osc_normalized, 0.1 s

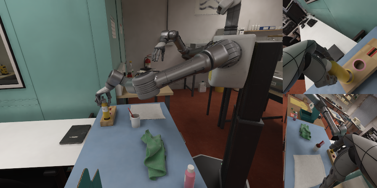R 513 -142 1211, 3 13 -99, 21 97 14, 104, tips 9 -10 133, 25 112 135, 6 113 135, -11 113 131. L 776 294 959, -1 0 -100, -96 -29 1, 38, tips 14 -22 134, 26 -76 136, 7 -76 135, -11 -46 60. Base. Camera 153 1004 1381, 40 -84 -36, -91 -41 -4

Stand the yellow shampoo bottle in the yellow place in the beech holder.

[0.000, 0.000, 0.000, 0.000, 0.000, 0.000, -1.00, 0.000, 0.000, 0.000, 0.000, 0.000, 0.000, 0.000, 0.000, 0.000, 0.000, 0.000, 0.000, 0.001, -0.006, -0.005, 0.000, 0.000, 0.000, 0.56, 0.000, 0.005, -0.006, 0.000, 0.000, 0.000, 0.000, 0.000, 0.000, 0.000, 0.000, 0.000, 0.000, 0.000, 0.000]
